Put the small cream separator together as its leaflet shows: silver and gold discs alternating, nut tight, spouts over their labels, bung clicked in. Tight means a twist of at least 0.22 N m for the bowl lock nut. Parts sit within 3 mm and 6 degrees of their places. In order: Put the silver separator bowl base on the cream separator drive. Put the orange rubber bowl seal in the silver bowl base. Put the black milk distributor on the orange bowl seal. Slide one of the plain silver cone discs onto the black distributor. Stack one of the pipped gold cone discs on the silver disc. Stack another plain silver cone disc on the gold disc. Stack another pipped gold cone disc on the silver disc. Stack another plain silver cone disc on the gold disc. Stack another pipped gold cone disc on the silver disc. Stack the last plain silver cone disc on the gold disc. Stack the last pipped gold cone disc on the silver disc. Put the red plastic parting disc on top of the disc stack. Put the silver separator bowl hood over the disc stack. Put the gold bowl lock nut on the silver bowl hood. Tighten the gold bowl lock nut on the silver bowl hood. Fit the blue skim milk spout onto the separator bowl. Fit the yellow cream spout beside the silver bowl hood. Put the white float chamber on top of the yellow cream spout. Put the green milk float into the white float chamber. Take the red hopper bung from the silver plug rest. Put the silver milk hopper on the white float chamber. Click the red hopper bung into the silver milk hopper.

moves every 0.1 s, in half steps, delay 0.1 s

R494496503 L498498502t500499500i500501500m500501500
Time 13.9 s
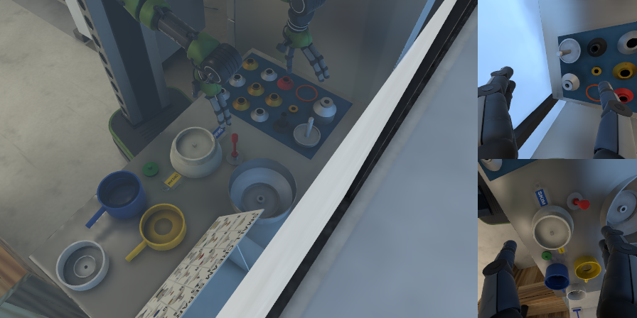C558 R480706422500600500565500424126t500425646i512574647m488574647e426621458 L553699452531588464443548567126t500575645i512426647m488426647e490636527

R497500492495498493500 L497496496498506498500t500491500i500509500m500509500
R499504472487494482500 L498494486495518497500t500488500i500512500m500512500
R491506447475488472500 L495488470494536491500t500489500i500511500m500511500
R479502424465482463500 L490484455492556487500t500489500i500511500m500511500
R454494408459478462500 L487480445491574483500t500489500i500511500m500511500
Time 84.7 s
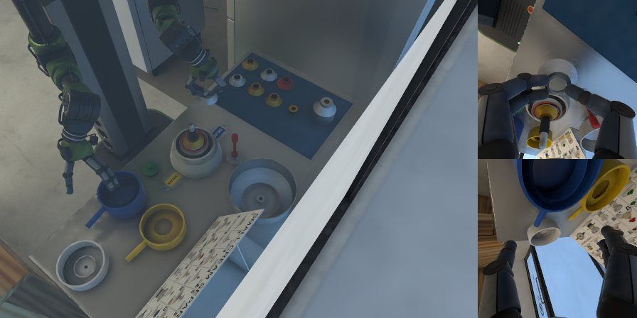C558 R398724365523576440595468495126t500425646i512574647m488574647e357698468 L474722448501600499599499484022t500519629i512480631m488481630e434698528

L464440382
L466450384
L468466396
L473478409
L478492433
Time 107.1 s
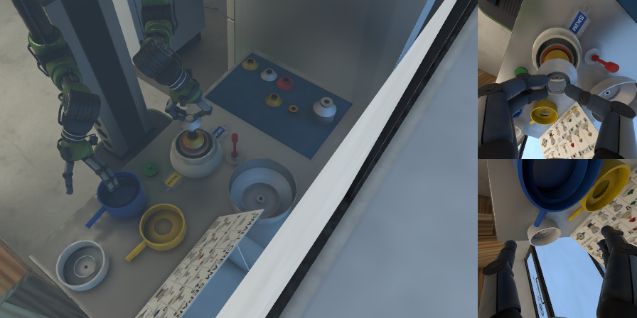C558 R398724365523576440594468495126t500425646i512574647m488574647e357698468 L465712417500600500599500485022t500519628i512479630m488480631e436688500

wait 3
L501498504
hold
hold
L498520502502498498500
L496542501504498497500
L496564501
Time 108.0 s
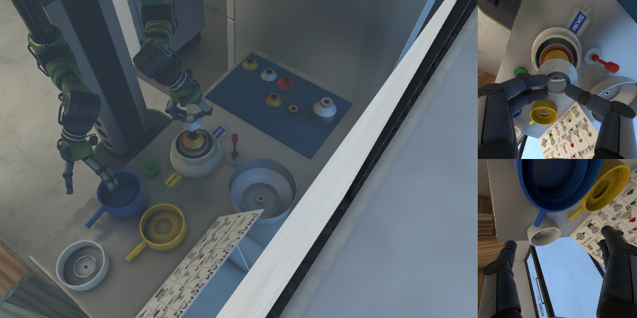C558 R398724365523576440594468495126t500425646i512574647m488574647e357698468 L465715417501600501599499485022t500519628i512479630m488480631e436688500

L498570500
L498570502
L498566502
L498554502
L500542502t500498500m500502500
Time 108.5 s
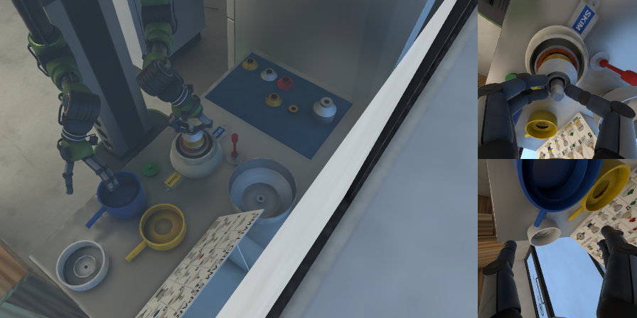C558 R398724365523576440594468495126t500425646i512574647m488574647e357698468 L465730417501600502599499486022t500519628i512479630m488480631e435689503

L500524502t500499500i500501500m500501500
L499512504t500501500i500499500m500499500
Lt500502500i500498500m500497500
Lt500503500i500497500m500496500
Li500498500m500497500
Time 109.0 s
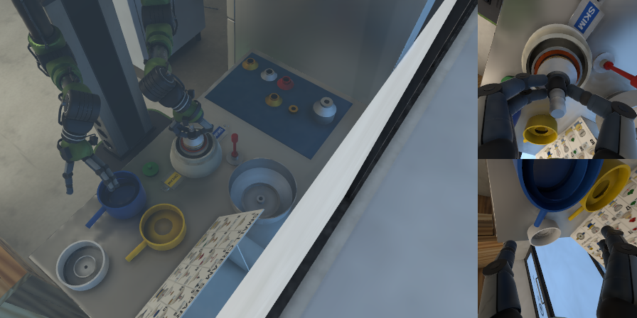C558 R398724365523576440594468495126t500425646i512574647m488574647e357698468 L465733417501600502599499485026t500521628i512477631m488478631e435690504

hold
Lt500502501
Lt500502501
Lt500502501
hold
Lt500501500
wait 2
L500480502
L501458504t500503500i500497500m500497500
L503424506
